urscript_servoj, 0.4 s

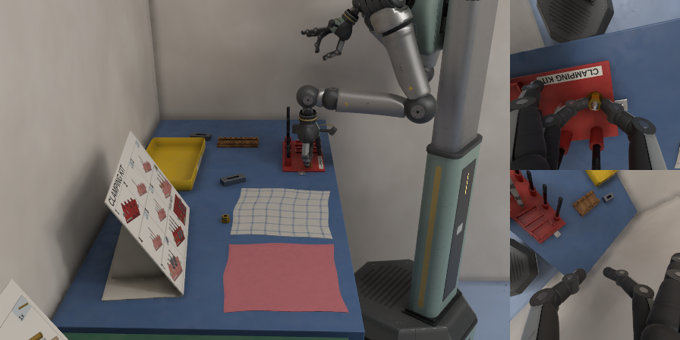R joints 7 3 -39 140 9 -107 31, 429 5 1157, 50 33 -80, 86 -6 51, 24, tips 0 -22 145, 23 103 129, 0 20 147, -23 100 131. L joints -29 -7 14 125 21 -97 -104, 262 318 869, -1 -3 -100, -39 92 -3, 13, tips 0 16 144, 23 -80 145, 0 -15 146, -23 -87 141. Torso joints 903. Base. Camera -770 1794 1699, 59 -68 -43, -76 -65 -2
servoj([0.1207, 0.0508, -0.6725, 2.4414, 0.1567, -1.8707, 0.5333]) # right
rq_move(206) # right
set_thumb([0.000, -0.022, 0.145]) # right
set_index([0.023, 0.103, 0.129]) # right
set_middle([0.000, 0.020, 0.147]) # right
set_ring([-0.023, 0.100, 0.131]) # right
servoj([-0.5017, -0.1251, 0.2516, 2.1783, 0.3718, -1.6897, -1.8225]) # left
rq_move(228) # left
set_thumb([0.000, 0.016, 0.144]) # left
set_index([0.023, -0.080, 0.145]) # left
set_middle([0.000, -0.015, 0.146]) # left
set_ring([-0.023, -0.087, 0.141]) # left
set_torso([0.903])
set_base([0.000, 0.000, 0.0000])

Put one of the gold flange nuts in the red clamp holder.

rq_move(205) # right
set_middle([0.000, 0.019, 0.147]) # right
set_ring([-0.023, 0.104, 0.128]) # right
servoj([-0.4990, -0.1234, 0.2518, 2.1776, 0.3713, -1.6924, -1.8212]) # left
rq_move(223) # left
set_thumb([0.000, 0.018, 0.144]) # left
set_middle([0.000, -0.016, 0.146]) # left
set_base([0.000, 0.000, -0.0002])
